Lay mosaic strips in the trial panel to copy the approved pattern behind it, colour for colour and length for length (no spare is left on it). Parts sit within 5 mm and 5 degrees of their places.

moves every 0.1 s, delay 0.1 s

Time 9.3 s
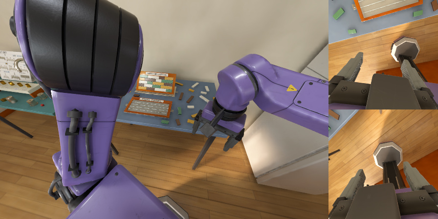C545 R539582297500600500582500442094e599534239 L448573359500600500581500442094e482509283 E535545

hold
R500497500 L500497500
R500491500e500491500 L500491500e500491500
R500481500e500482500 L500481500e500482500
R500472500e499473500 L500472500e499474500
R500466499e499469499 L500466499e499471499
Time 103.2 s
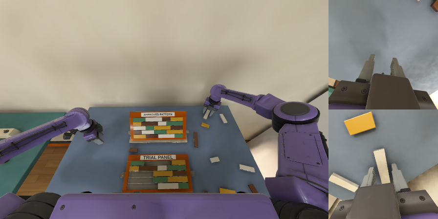C552 R581664370500600500415500553040e602572298 L410650316500600500537500407040e368572247 E500552

hold
hold
R500500500500500500474
hold
hold
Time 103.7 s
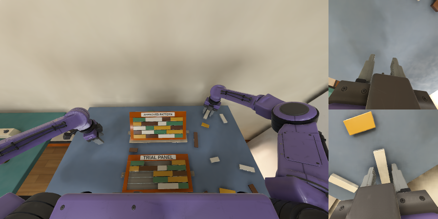C552 R581664370500600500415500553032e602572298 L410650316500600500537500407040e368572247 E500552

hold
R500496500
R500489500
R497481495500501500500e508489494
R492475485499504500500e513484490
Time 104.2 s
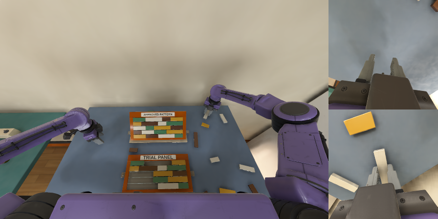C552 R581663370500600500415500553022e602571297 L410650316500600500537500407040e368572247 E500552

R483472471499507500500e518478486
R474471456498511500500e521472481
R466473445497514500500e520470479
R460475438497516500500e517471480
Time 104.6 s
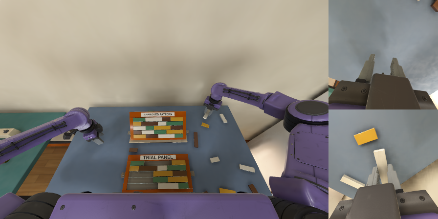C552 R577655364500600500419500558022e607565293 L410650316500600500537500407040e368572247 E500552

R457479435496517499500e512472482
R455482434496518499500e507475486
R453485435496518499500e501476491
R451488436496518500500e495477496
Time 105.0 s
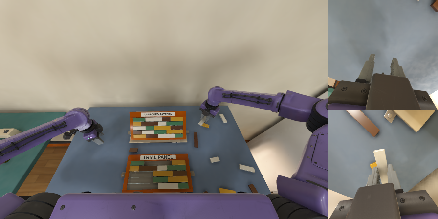C552 R565648345500600497430502571022e612557288 L410650316500600500537500407040e368572247 E500552

R448491438496518499500e489478502
R446493440497518499500
R443496443497518499500
R440499446497518499500
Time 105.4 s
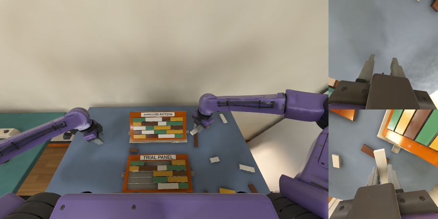C552 R549645326500600494445505583022e609550287 L410650316500600500537500407040e368572247 E500552

R437502449497518499500e455484524
R435505451496518499500
R433508454497518499500
R432510456497518499500
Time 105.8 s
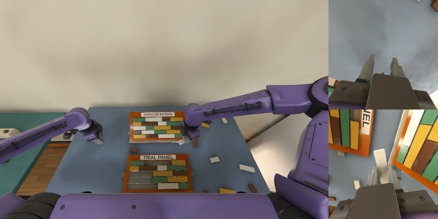C552 R530645310501600492461508592022e597544294 L410650316500600500537500407040e368572247 E500552

R431512458497517499500e428496521
R430513460497517499500e427504518
R431515462497517499500
R434517465497516499500
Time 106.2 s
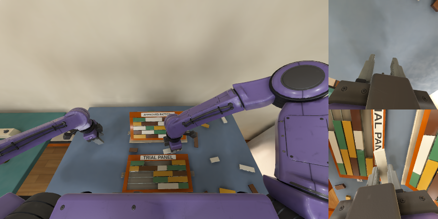C552 R510648298501599489479511597022e575542301 L410650316500600500537500407040e368572247 E500552

R442518470498514499500
R454518476498511499500
R468515484499508500500
R481510491
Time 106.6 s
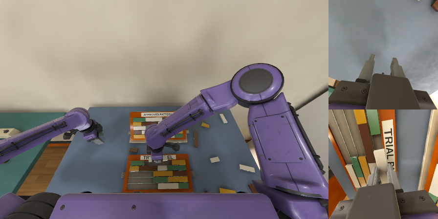C552 R492654288501599486495514599022e555545303 L410650316500600500537500407040e368572247 E500552

hold
hold
hold
hold
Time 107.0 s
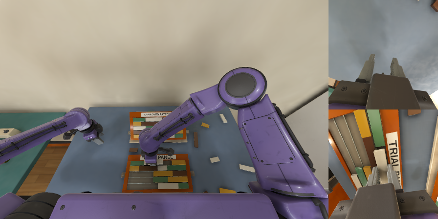C552 R487656286500599486499514599022e549546303 L410650316500600500537500407040e368572247 E500552

R500505499
R500510499e498509503
R500514499
R500514500
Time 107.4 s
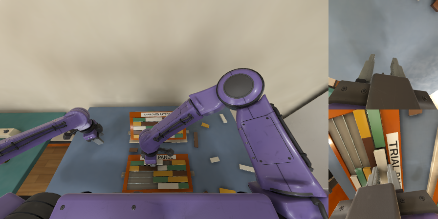C552 R487658286500599485499515599022e549547303 L410650316500600500537500407040e368572247 E500552

R500511501
R499507502
R498503502
R497501501
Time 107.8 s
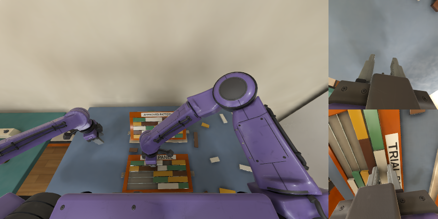C552 R487661286500599485499515599022e548550304 L410650316500600500537500407040e368572247 E500552

hold
hold
hold
hold
R499500501500500500518
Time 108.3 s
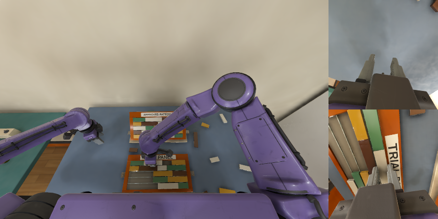C552 R486661286500599485499515599022e547551304 L410650316500600500537500407040e367572247 E500552

hold
hold
R499501500
R500497500
R500490500
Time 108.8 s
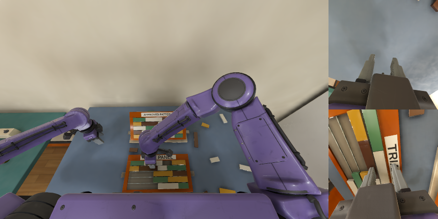C552 R486661287501599485499515599040e547550304 L410650316500600500537500407040e368572247 E500552

R506483502500502500500
R517478507500505499500
R533478514501510499500
R549480522502515498500e546474494
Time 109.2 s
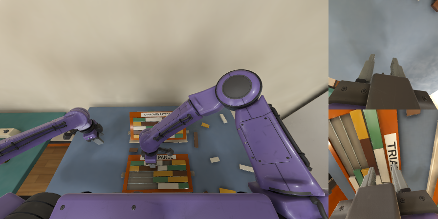C552 R488658287500599486500514599040e550547303 L410650316500600500537500407040e368572247 E500552

R561483528502519498500e556476492
R568486532502521497500e560479489
R570489534502523497500e560482486
R571492535502523497500e558485483
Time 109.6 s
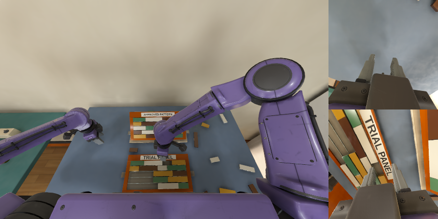C552 R504652295500599488518512598040e565540301 L410650316500600500537500407040e368572247 E500552

R570494535502523497500e555488481
R570496536502523497500e553492479
R570497538502523497500e550496478
R570499539502523497500e546499478
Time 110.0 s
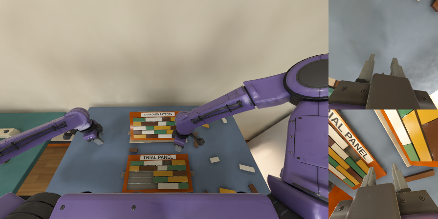C552 R525649306499599490541509591040e583536296 L410650316500600500537500407040e368572247 E500552

R570500540502523497500e542502479
R569501541502523497500e538505481
R569502542503522497500
R568503544503522497500
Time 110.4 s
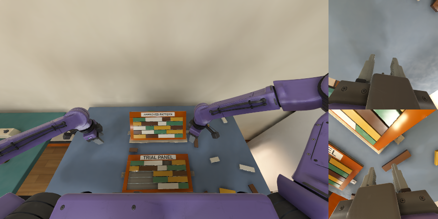C552 R546649318499600492562507578040e597536289 L410650316500600500537500407040e368572247 E500552

R568505545503523498500
R567506545502523498500e522515492
R567506545502523498500e519517495
R566506545502523498500e516519498
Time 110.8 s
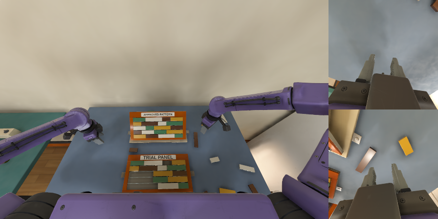C552 R566650331499600495579504561040e605539285 L410650316500600500537500407040e368572247 E500552

R566507546503523498500
R565508546503523499500
R564508545503522499500
R561508543503521499500
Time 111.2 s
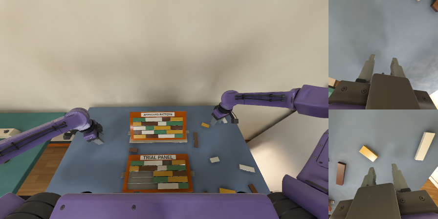C552 R586652345500600497592502540040e610545285 L410650316500600500537500407040e368572247 E500552

R553508537503518499500
R543508530502515499500
R530507521502510499500
hold
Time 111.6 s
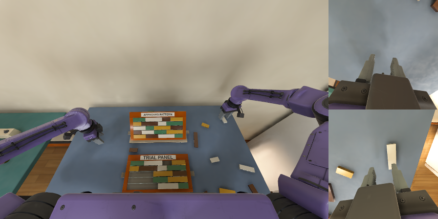C552 R604655357500600499598501520040e610552288 L410650316500600500537500407040e368572247 E500552

R507502506501503500500
hold
hold
hold
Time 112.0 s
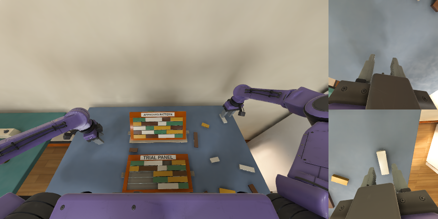C552 R608656360500600500599500515040e609555290 L410650316500600500537500407040e368572247 E500552

hold
R500507500
R500513501
R500518501e499513504
R500518501
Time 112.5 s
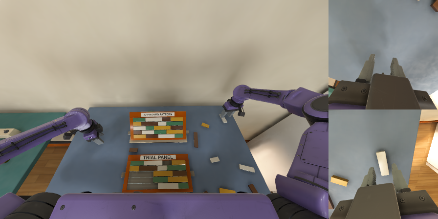C552 R608658360500600500599500515040e609556290 L410650316500600500537500407040e368572247 E500552

R500516500
R500512500
R499509500
hold
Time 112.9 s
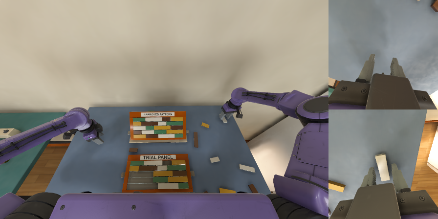C552 R608662360500600500599500515040e609559291 L410650316500600500537500407040e368572247 E500552

R500503500
hold
hold
hold
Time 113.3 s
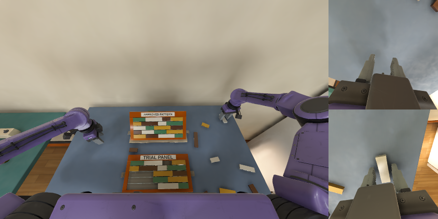C552 R608664360500600500599500515040e608560292 L410650316500600500537500407040e368572247 E500552

R500500500
hold
R500500500500500500473
hold
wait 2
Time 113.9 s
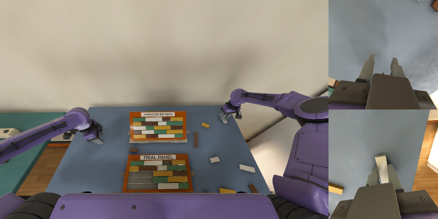C552 R608664360500600500599500515022e608560292 L410650316500600500537500407040e368572247 E500552

R500499500 L501500499
R500493500 L506500495500504500500
R499485499 L513501489500509500500
R494475496500498500500 L522502482500515500500
R486467492500495500500 L528502477500520500500
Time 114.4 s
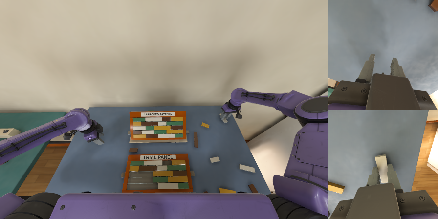C552 R608662360500600500599500515022e609559291 L412650314500600500534500406040e368572246 E500552

R473462484501490500500 L532502473500523500500
R461460477501487500500e506463479 L533502472500524500500
R451461472502484500500e505463477 L533503473500524500500
R445463469501482500500e502465479 L531503474500522499500
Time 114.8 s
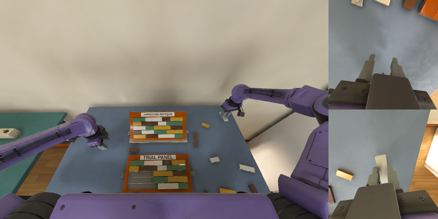C552 R602652357500600501597500523022e610550287 L420651307500600500512500401040e367573246 E500552

R442466468501481500500e498468482 L526503479500519499500
R440469468501481499500e494470485 L520503484500514499500
R438472468501481499500e491473488 L512503490500509500500
R436474469502481499500e488475492
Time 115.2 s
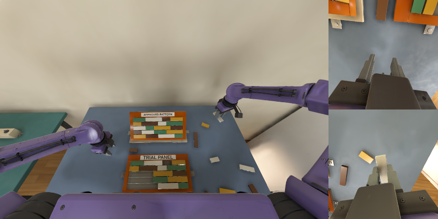C552 R585641348500600503591499541022e610540281 L429652300500600500491500400040e368570249 E500552

R435475470502480499500
R434477472502480500500
R433480474501480500500
R431482476501480500500e472483508
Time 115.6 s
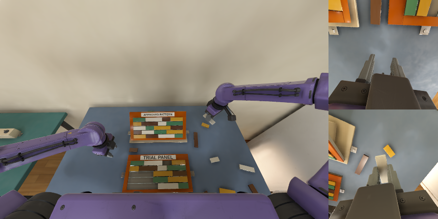C552 R565633338501600506581496558022e605532279 L431653299500600500487500401040e368569251 E500552

R430485479501480499500e467486512
R429487481502480499500e464489514
R428490484502480499500e459491517
R427492486502480499500e456494519
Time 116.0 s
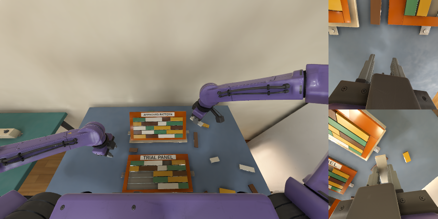C552 R544628332501600507567494574022e596526282 L431653299500600500487500401040e368569250 E500552

R426495489502480499500e452498521
R425497491502480499500e450502521
R424500494502480499500
R424501496502480499500
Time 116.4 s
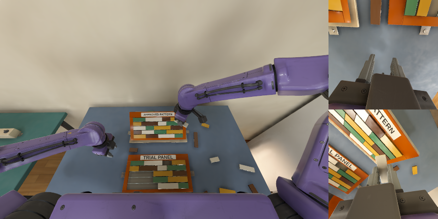C552 R522626328501600509549491586022e581525288 L431653299500600500487500401040e368569250 E500552

R425504497502479499500
R425505498502479499500e444517517
R425507499502479499500e444522515
R425508500502480498500e444526513
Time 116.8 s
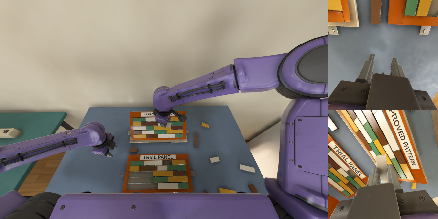C552 R499627327501599511529489595022e564528293 L431653299500600500487500401040e368570250 E500552

R428510501502481498500e445529510
R433510501502482499500
R445511501502485499500
R458511502502489500500
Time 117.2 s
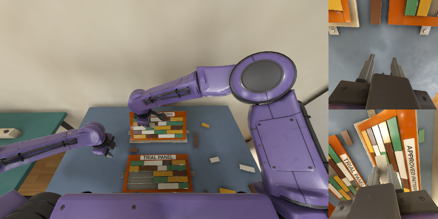C552 R477630327501599513509487599022e547536297 L431653299500600500487500401040e368570250 E500552

R474508502502493500500
hold
hold
hold
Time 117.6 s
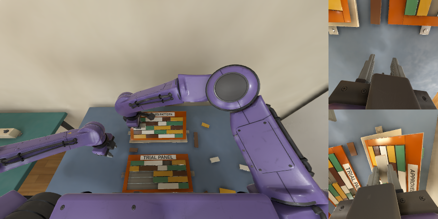C552 R466633327500599515499485599022e538541297 L431653299500600500487500401040e369570250 E500552

R500500500
hold
B499500500
B493500500
B481500500
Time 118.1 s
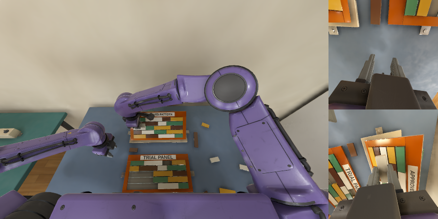C552 R466633327500599515499485599022e538541297 L431653299500600500487500401040e368570250 E500552

B466500500
B453500500
B443500500
L501498496 B437500500
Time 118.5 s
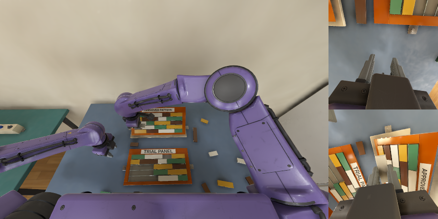C552 R466633327500599514499486599022e538541296 L431653298500600500487499401040e368569249 E500552

B434500500
B436500500
B441500500
B450500500
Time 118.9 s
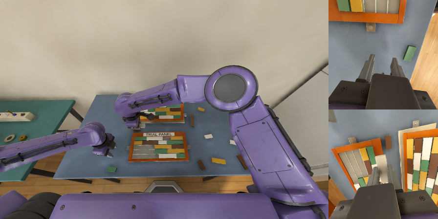C552 R466633327500599515499485599022e538541297 L431653299500600500487500401040e368569251 E500552

B462500500
B476500500
hold
hold
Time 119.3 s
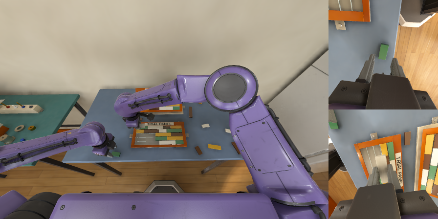C551 R466632328500599516499484599022e538542299 L431652300500600501487501401040e368570252 E500552

R500501504499500500500
hold
hold
hold
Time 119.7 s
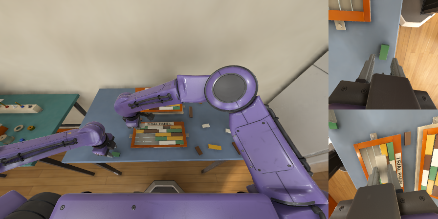C552 R466633327500599515499485599022e538541296 L431653298500600500487500401040e368569249 E500552

hold
hold
R500502501
R500509500
